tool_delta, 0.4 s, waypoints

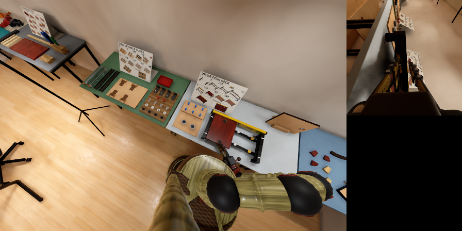R 386 981 180, -37 0 93, -1 -100 0, 28. Base. Camera 1054, 0 91 40, 100 0 0

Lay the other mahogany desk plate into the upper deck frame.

R527500436 B500500500
